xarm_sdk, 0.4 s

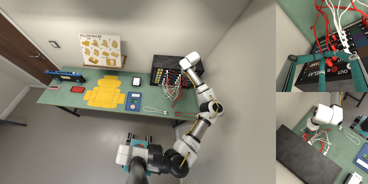R 754 -397 1131, 24 -33 -91, 84 54 2, 0, tips 0 -2 199, 9 6 199, -4 3 201. Base. Camera 78 2 1858, 50 8 -86, 16 -99 -1
arm.set_servo_cartesian([753.7, -396.8, 1131.4, 178.5, 23.9, 121.9])
arm.set_gripper_position(0)
arm.move_thumb(0.0, -2.2, 199.5)
arm.move_index(9.4, 6.0, 199.2)
arm.move_middle(-4.4, 2.8, 201.0)
base.move(0.0, 0.0, 0.0)

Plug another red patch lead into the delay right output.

arm.set_servo_cartesian([767.4, -397.8, 1130.0, 170.0, 28.9, 121.7])
arm.set_gripper_position(212)
arm.move_thumb(0.0, 23.7, 187.4)
arm.move_index(-20.3, -11.9, 183.7)
arm.move_middle(30.7, -17.8, 181.0)
base.move(0.1, -0.1, 0.0)
